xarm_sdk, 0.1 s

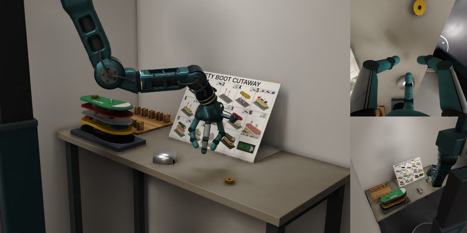R 467 -155 150, -11 5 -99, -98 16 11, 45, tips 0 -31 153, 27 15 153, -27 15 153. Base. Camera -418 -1321 662, 53 80 -27, 84 -55 0
arm.set_servo_cartesian([466.6, -155.1, 149.9, 173.4, 1.9, -99.3])
arm.set_gripper_position(260)
arm.move_thumb(0.0, -31.4, 152.5)
arm.move_index(26.5, 15.3, 152.5)
arm.move_middle(-26.5, 15.3, 152.7)
base.move(0.0, 0.0, 0.0)

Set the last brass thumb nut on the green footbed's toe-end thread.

arm.set_servo_cartesian([470.0, -217.0, 135.7, 176.7, 0.7, -107.2])
arm.move_thumb(0.0, -31.6, 152.6)
arm.move_index(26.9, 15.4, 152.6)
arm.move_middle(-26.7, 15.6, 152.8)
